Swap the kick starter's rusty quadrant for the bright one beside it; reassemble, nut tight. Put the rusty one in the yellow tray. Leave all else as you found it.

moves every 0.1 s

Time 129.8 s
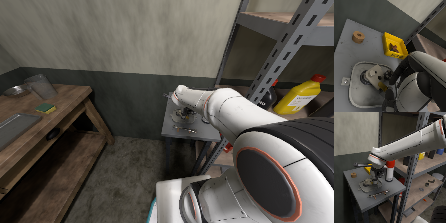C545 R537639382500600499555501584002t524549655i525585657m509561604r486557594l470556581e540530262

R501498500501485501500l500500502
Rl500500503
hold
R501499500501500500500
hold
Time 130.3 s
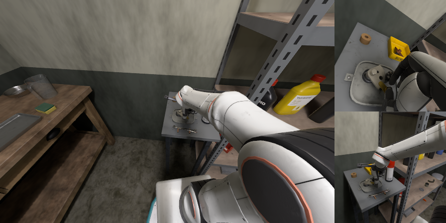C545 R537639383500600500548500588002t524549655i525585657m509561605r486557594l469556584e540530259

hold
R501499499500496500500t500505500i500495500
R501499499500492500500
hold
R500500500t500499500i500495500
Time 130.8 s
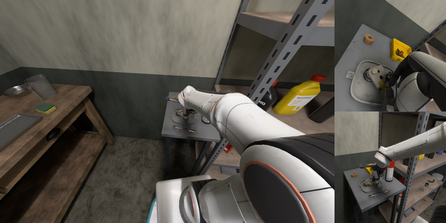C545 R537639382500600500542500591000t524552655i526580657m509561605r486557594l469556584e540530258

R500500500500503500500i501495500
R500500500500508500500t500500499i500499499
R500501499500520500500t501504498i501497497m500500498r500500498l501500499
R500501499500532500500t501507497i501494496m500500495r500500496l501501496
R500500500500540500500t501508497i501492496r500500496
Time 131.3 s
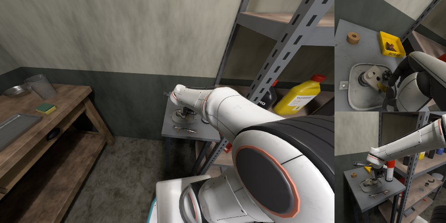C545 R537639382499600501571500570000t524552655i526580657m509561602r486557591l470556582e540530263

R500500500499544500500m500500495r500500496l501501496
R501501500499546500500m500500495r500500496l501501497
R501501499499547500500t501508496r500500496l501501497
R501501499499547500500m500500496r500501496l500501497
R501502499499547501500m500500496r500501496l500500497
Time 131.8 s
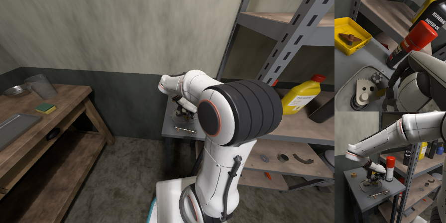C545 R538639382500600501600500491000t524552655i526580657m509562595r486558585l470558577e533532286

R501502499499547501500m500500496r499501496l500501497
R501502498498547501500m500501496r499501496l500501497
R501502498498547501500
R501502498499546501500r500501498l500501498
R501502498499537501500t501504498i501496498r500501500l500500499
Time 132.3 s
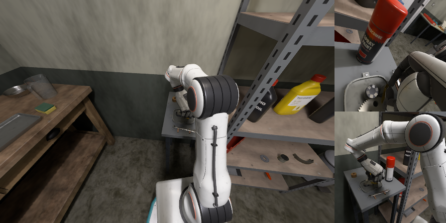C545 R538639382500600501557500418000t524552655i526580657m510563590r486559580l469560573e531541308

R501502498499520501500t500500501i500500501m500499501r500500501l500499501
R501501498500504500500t500499500i500501500
R501501499500491500500t500498500i499503500
R501501499500477500500t500497500i499504500
R500500499500464500500t500497500
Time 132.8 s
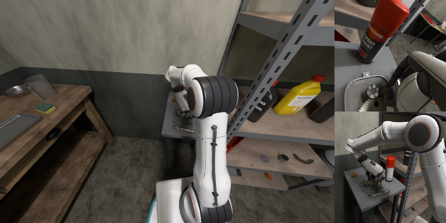C545 R538639382500600500568500427002t524549655i525583657m510562591r486558582l469558574e531541309

R500498499501456500500
R500498500501453499500i500501500m500500503r500499503l501500502
R500498500501454499500t500501500m500500508r500500505l500500504
R499498500501454499500i500501499m499500509r500499505l500500505
R500497500501453499500m499500509l500500504
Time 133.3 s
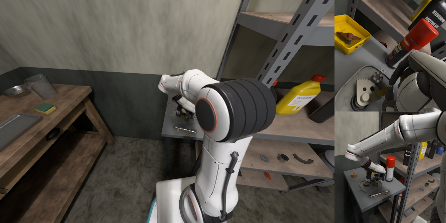C545 R538639382500600499600500506003t524549655i525584657m509561599r486558587l469558578e532533289

R500497499501453500500m500500503r500500503l502497505
R500498499501454500500m500500503r500500503l501497505
R500498499502454500500i500499500m500501503r500500503l501498504
R500498499502458500500m500500503r500500503
R501497499502464500500m500501503r500500503
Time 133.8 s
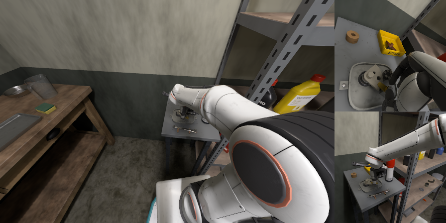C545 R537639382500600499563501578003t524549655i525585657m509561604r486557591l470555584e539530265

R501498500501467500500t500501500i500499500r500500503
R501498500501478501500t500505500i500495500
hold
Ri501495500
R501499500501502500500t501499500i501494500
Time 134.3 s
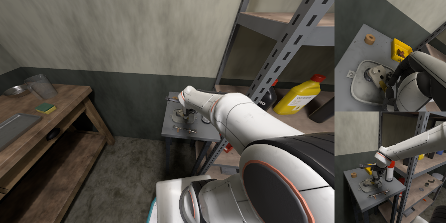C545 R537639382500600499540501591000t524553655i526581657m509562606r486557594l470555584e540530258

R501500500501504500500t500500499i500498499
R500500500500506500500t501503497i501497497m500500498r500500498l500500499
R500501499500516500500t501507497i501495496m500499495r500500496l501500496
R500500499500530500500t501508497i501493496r500500496l501501496
R500500499500540500500i501492496m500500495r500500496l501501496
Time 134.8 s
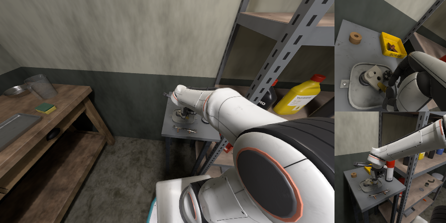C545 R537639382500600501569500572000t524553655i526580657m509561601r486557590l470556581e540530262

R501500500499544500500m500500495r500500496l501501496
R501501499499546500500r500500496
R501501499499547500500m500500496r500501496l500501497
R501501499499546501500m500500496r500501496l500501497
R501502499498547501500
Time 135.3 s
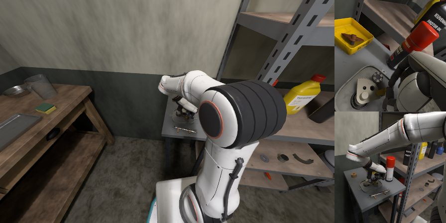C545 R538639382500600502600500494000t524552655i526580657m509562594r486558584l470558575e533532285

R501502498498547501500m500500496r499501496l500501497
R501502498499546501500
R501502498499546501500t501508496m500501497r499502498l500501498
R501502498499547501500
R501502498499539501500t501504498i501496498
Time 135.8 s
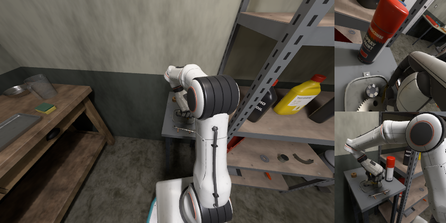C545 R538639382501600501559501420000t524552655i526580657m509562590r486559581l469559573e531541307

R501502498499523501500t500501500i500499500m500499501r500499500l500500501
R501502498499507501500t500499500i500501500
R501501498499494501500t500498500i499502500
R501501499500479501500t500498500i499504500
R500500499500462500500t500498500
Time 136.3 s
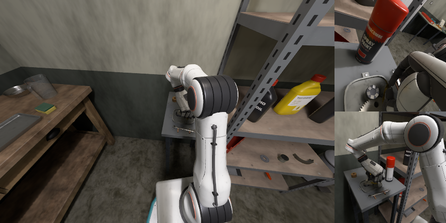C545 R538640382499600500567500425001t524550655i526582657m509561591r486558581l469559574e531541309

R500499499501450499500t500498500i500502500
R500498500501447499500
R500497500501446500500
R500498500501447500500t501500500i500501500m500500503r500499502l501499501
R500498500501447499500t501501500m500500508r500497504l500500504
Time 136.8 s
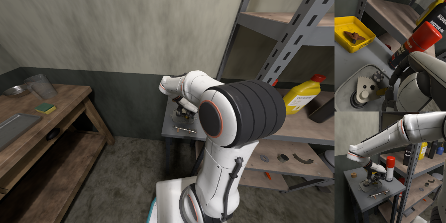C545 R538640382499600499599501515003t524548655i526584657m509561593r486558582l469558574e533532286

R499497500501448499500m500500509r500499508l501498507
R500497499502450500500t500501500m499500509r500500506l500499505
R500498499502456500500m499501506r500500504l500500504
R500498499502460500500m500500503r500500503l500500502
R500498500502471500500m500501503r500500503l501500502
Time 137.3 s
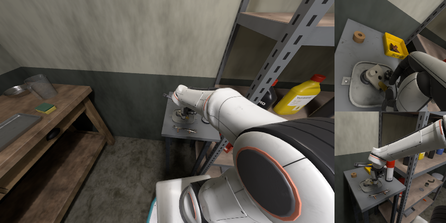C545 R537640382500600499554501584002t525549655i526585657m509561603r486556590l469557581e540530262

R501498499502486500500r500500503
Rr500500503l501499502
R501499500r500501502
R501499500500500501500
Rl500499501
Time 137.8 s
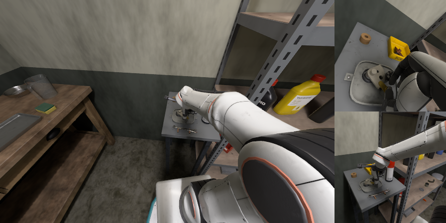C545 R537639382500600500548500588003t525549655i526585657m509562605r486557593l470556584e540530259

hold
hold
R500499500500495500500t500505500i500495500
R500499500500491499500
Ri501495500
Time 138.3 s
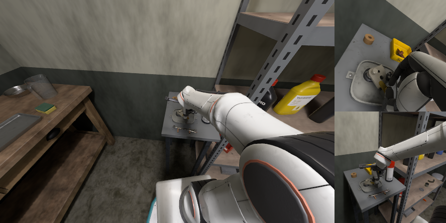C545 R537639382501600500541500591000t525552655i526581657m509562605r486557594l469555584e540530258

R501500500500500500500t500499500i501494500
R501500500500503501500
R500500500500507501500t500502498i500498498
R500500499500520500500t500505497i500496496m500500497r500500497l501501497
R500501499500532500500t501508497i501493495m500499495r500500496l501501496
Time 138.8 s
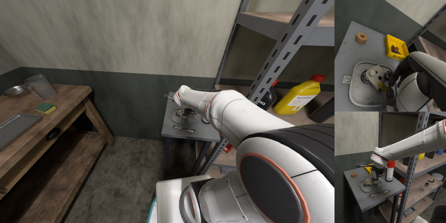C545 R537639383500600500555500584000t524552654i526580657m509562605r486557593l469556584e540530260

R500500500500540500500m500500495r500500496
R501500500499545500500t501508497m500500495r500500496l501501496
R501501499499547500500m500500496r500500496
R501501499499546500500m500500496r500501496l501501497
R501501499499546500500m500500496r500501496l500501497
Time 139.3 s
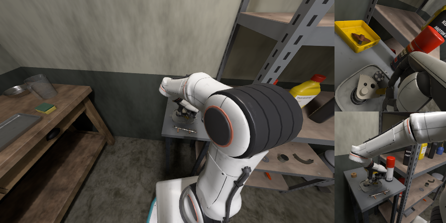C545 R538639382500600501600500509000t524552655i526580657m509562596r486558586l470558577e534531281

R501502499499547500500m500500496r500501496l500501497
R501502499499547501500m500500496r499501496l500501497
R501502498498547501500m500500496r499501496l500501497
R501502498498547501500
R501502498499547501500m500501498r500501498
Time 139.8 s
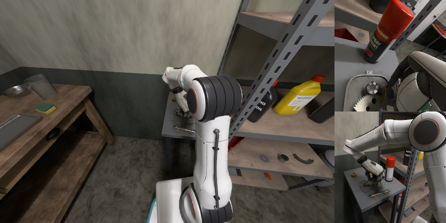C545 R538639382500600501570500428000t524552655i526579657m509562591r486559580l469559573e531539305

R501502498499537501500t501504498i501496498m500501500r500501500
R501502498499520501500t501500500i500500501m500500501r500500501l500500501
R501502499500504500500t500499500i500501500m500499502
R501501499500492500500t500498500i499503500
R501500499500477500500t500497500
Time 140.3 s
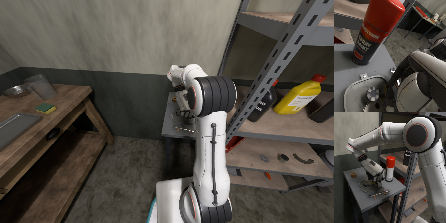C545 R538639382500600500557500418000t524550655i526581657m509562592r486559581l469559574e532542311

R500499499500463500500t500497500i500503500
R500498499501456500500i500502500
R500498500501454499500t500501500i500502500m500500505r500499503l500499502
R500498500501453499500t500501500m500500509l502496505
R499498500501453499500m500500509r500499508l501498505
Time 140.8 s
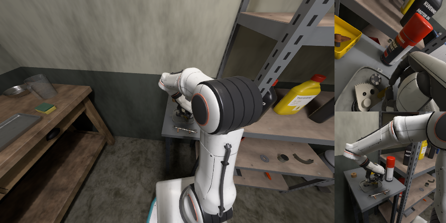C545 R538640382500600499599500488002t524549655i525584657m509561599r486558584l469557577e531535293

R500497500501454499500m500500503
R500498500501454500500m500500503l500500502
R500498499501453500500m500500503r500500503l500500502
R500498499502453500500r500500503l500500502
R500498499502458500500m499501503r500500503l500500502
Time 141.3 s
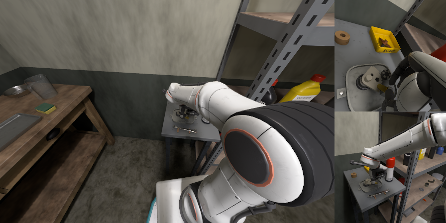C545 R537640383500600499573501569002t524549655i525584657m509561604r486557592l469557581e538530269

R501498499502462500500r500500503l500500502
R501498499501467500500t500502500i500498499l501499503
R501498499501479501500t500505500i500494499m500500501
hold
R501498500501500501500t500504500i501495500
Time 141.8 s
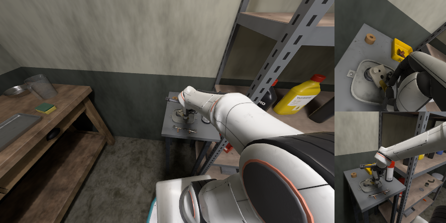C545 R537639382500600499540501592000t524553655i526581657m509561605r486557594l470556584e540530258

R500499500501503500500t500499500i500499500
R500499500501504500500t500501498i500497498m500500499r500500499
R501500500500506500500t501505497i501495497m500500496r500500496l500501497
R501500500500518500500t501507497i501492496m500499495l501501496
R500500500500532500500t501507497i501493496m500500495r500500496
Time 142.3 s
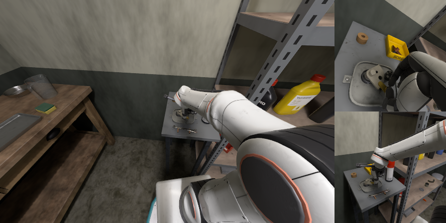C545 R537639382500600500559500581000t524552654i526580657m509561601r486557591l470557581e540530260

R500500500500540500500t501508497i501492496m500500495r500500496l501501497
R501501500499543500500m500500495r500500496l501501497
R501501500499546500500m500500496r500500496l500501497
R501501499499547500500m500500496r500501496l500501497
R501502499499547501500m500500496r500501496l500501497
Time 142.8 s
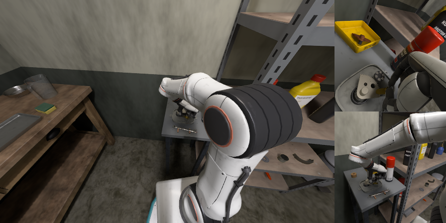C545 R538639382500600501600500509000t524552655i526580657m509561594r486558585l470558576e534531281

R501502499499546501500t501508496m500500496r500501496l500501497
R501502498498546501500
R501502498498547501500m500502497r499501497l500501497
R501502498499547501500
R501502498499547501500
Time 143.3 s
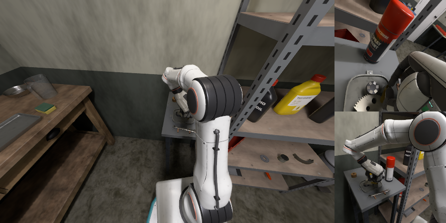C545 R538639382501600501570500429000t524552655i526580657m509563589r486559580l469560572e530539304

R501502498499537501500t501504498i501496498l500500501
R501502498499521501500t500501500i500500501m500499501r500500501
R501502498500505501500t500499500i500501500
R501501499500493501500t500498500i499503500m500499501
R501500499500477501500t500497500i499503500
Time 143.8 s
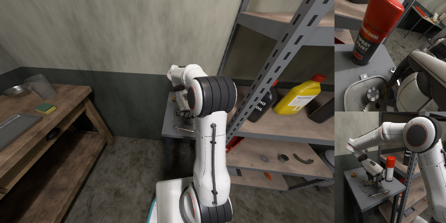C545 R538639382500600500556500417000t524550655i526581657m509562590r486559581l469560573e532542311

R500500499500460500500i499503500
R500499499500450500500
R500498500500446500500t501500500i500502500m500499506r500499503l500499502
R500498500501446499500i500501500m500500509l501496505
R499498500501446499500m500500509r500499508l501498504
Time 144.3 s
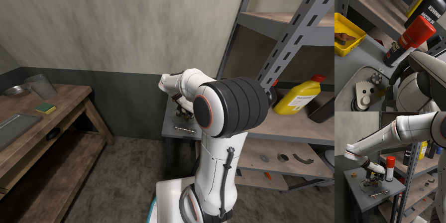C545 R538640382500600499600500498003t525549655i525584657m509561597r486557584l469557577e532534291

R500497500501447499500t500501500m500500507l502497505
R500497500501449500500m500500506l501498504
R500498499502451500500m500500503r500500503l501498504
R500498499502456500500m500501503r500500503
R500498498501461501500r500500503l500500502
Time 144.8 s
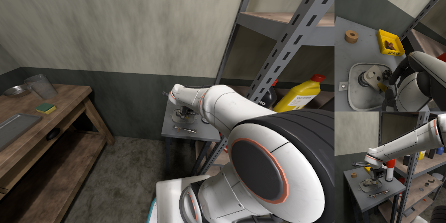C545 R537640383500600499563501577002t525549655i525584657m509562604r486557592l470554582e539530266

R501498499502473501500r500500503l500501502
R502498500502488500500
R501499500501497500500
R500499500
hold
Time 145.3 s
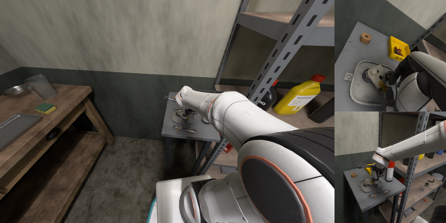C545 R537639382500600500548500588002t525549655i525584657m509562605r486557594l470555584e540530259

Ri500499500
R500499500501497500500t500505500i501494500
R500499500501492500500
R501499499500493500500i501494500
Rt500499500i500494500
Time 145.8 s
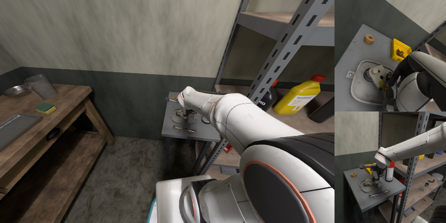C545 R537639382500600500541500591000t525552655i526580658m509562605r486557594l470555584e540530258

R501500500500502501500t500501498i500497498r500500499
R500500500500505501500t501505497i501495496m500500496r500500496l501501497
R500501499500514500500t501509495i502493494l501501496
R500500499500528500500t501508496m500500495r500500496
R500500500500538500500t501508497i501491496m500500495r500500496l501501496
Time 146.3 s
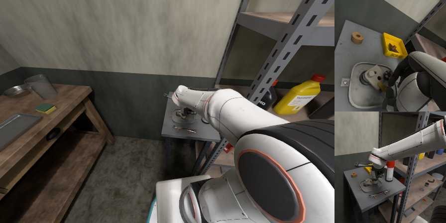C545 R537639382499600501567500575000t524552654i527580657m509562600r486557590l470556580e540530262

R500500500499543500500r500500496
R501500500499546500500m500500496r500500496l501501497
R501501499499547500500i502491495m500500496r500501496l500501497
R500502499499547500500
R501502499499547501500m500500496r499501496l500501497
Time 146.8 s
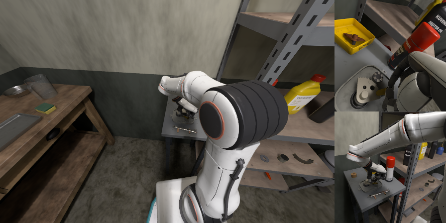C545 R538639382500600501600500497000t524552655i526579658m509562594r486558584l470558575e533532285

R501502499499546501500m500500496l500501497
R501502499498546501500m500501496r499501497
R501502498498547501500
R501502498499547501500m500501498r500502498
R501502498499541501500t501506498i501495497m500501500r500501499
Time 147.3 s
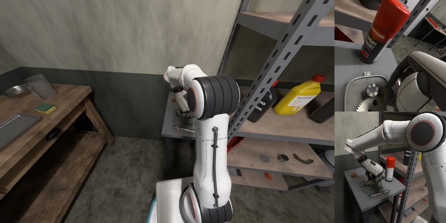C545 R538639382500600501562500421000t524552655i526579657m509564589r486559580l469559573e531540307

R501502499499526501500t500501499i500499499m500500501r500500501
R501502499499510501500t500499500i500501500m500499501r500499501
R501501499500496501500t500498500i499502500
R501501499500483500500t500497500i500503500
R500500499500465500500t500497500i500503500
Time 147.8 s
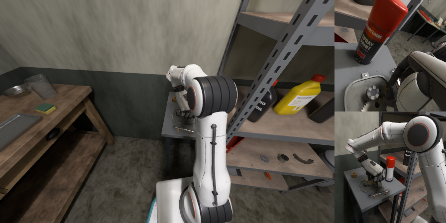C545 R538640382500600500564500423001t524549655i526581657m510563590r486558581l469559573e531542310

R500499499501452500500t500497500i500503500
R500497499501447499500m500500501r500500501l500500501
R500497500501446499500t500501500i499502500m500499507r500499503l501497504
R499498501501446499500m500498510r500499508l501497507
R500498500501447499500m499498510r500499506l500498505
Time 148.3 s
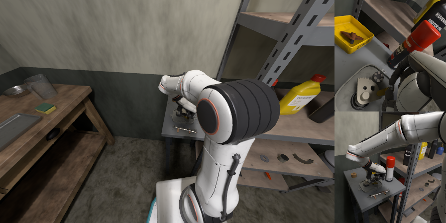C545 R538640383500600499599500512003t524549655i525584657m510561598r486557586l470556578e533533287

R500498499502448500500m499500508r500500504l500499503
R500497499502450500500m499502505r500500503l500500502
R500497499502455500500m500501503l501500502
R500498499502460500500i500499499m500501502r500500503l501500502
R501499499502467500500r500500503l501500502
